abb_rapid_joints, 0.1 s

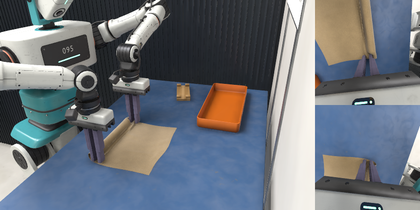R joints 113 40 -116 113 -77 74 -34, 414 -173 16, 0 -1 -100, -98 -18 0, 13. L joints 115 22 -114 113 107 -69 3, 372 67 16, 0 1 -100, -98 -17 0, 13. Torso joints 290. Base. Camera 939 -599 515, -50 73 -45, 84 54 -5
T_ROB_R: MoveAbsJ [113.5,40.4,-116.4,112.7,-77.3,74.2,-34.1], vmax, fine, tool0;
T_ROB_R: g_MoveTo 12.7;
T_ROB_L: MoveAbsJ [114.6,22.4,-114.2,113.5,106.5,-69.1,3.0], vmax, fine, tool0;
T_ROB_L: g_MoveTo 13.2;
Set_torso [289.6];
Set_base [0.0,0.0,0.0];

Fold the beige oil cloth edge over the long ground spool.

T_ROB_R: MoveAbsJ [114.8,40.4,-115.2,112.3,-75.6,75.9,-34.5], vmax, fine, tool0;
T_ROB_L: MoveAbsJ [115.7,22.8,-112.7,113.0,108.3,-70.9,2.2], vmax, fine, tool0;
T_ROB_L: g_MoveTo 10.2;
